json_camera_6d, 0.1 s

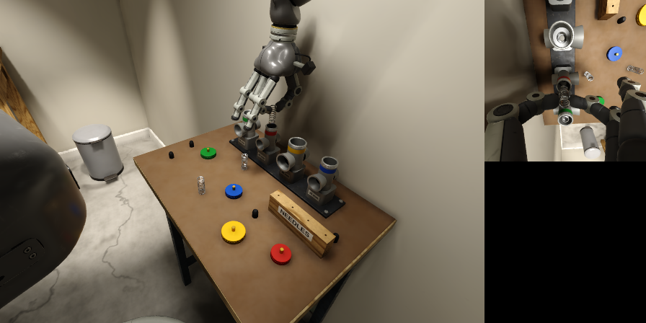R 83 -137 653, -5 80 60, -85 29 -45, 13, tips 0 -21 157, 30 98 175, 0 15 160, -30 98 175. Camera 458, 3 -79 -61
{"arm": {"position": [0.083, -0.137, 0.653], "rotation": [0.532, 0.532, -0.659, -0.845, 0.285, -0.452], "gripper": 0.013, "thumb": [0.000, -0.021, 0.157], "index": [0.030, 0.098, 0.175], "middle": [0.000, 0.015, 0.160], "ring": [-0.030, 0.098, 0.175]}}

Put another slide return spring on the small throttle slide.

{"arm": {"position": [0.083, -0.121, 0.663], "rotation": [0.532, 0.538, -0.654, -0.844, 0.277, -0.459], "gripper": 0.000, "thumb": [0.000, -0.016, 0.155], "index": [0.030, 0.099, 0.175], "middle": [0.000, 0.008, 0.156], "ring": [-0.030, 0.098, 0.175]}}
